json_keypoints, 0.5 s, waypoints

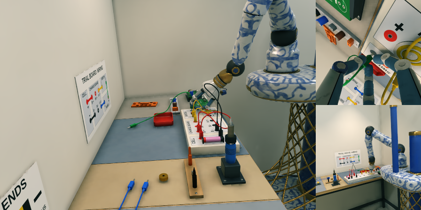R 493 88 869, 66 -30 -69, 12 95 -30, 14, tips 0 -13 150, 17 10 146, -10 7 149. Base. Camera 617 1180 1234, 4 -95 -31, -100 -2 -8
{"arm": {"points": [413.1, 124.0, 951.6, 490.5, 71.8, 874.3, 494.6, 104.0, 864.1], "thumb": [0.0, -13.4, 149.7], "index": [16.7, 9.7, 146.4], "middle": [-10.1, 7.0, 148.8]}, "base": [0.0, 0.0, 0.000]}

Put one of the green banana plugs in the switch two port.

{"arm": {"points": [433.3, 115.2, 964.7, 491.6, 78.0, 866.2, 492.9, 97.5, 861.6], "thumb": [0.0, -5.4, 146.4], "index": [16.9, 9.8, 146.5], "middle": [-2.1, -4.9, 142.9]}, "base": [0.2, 0.0, 0.000]}
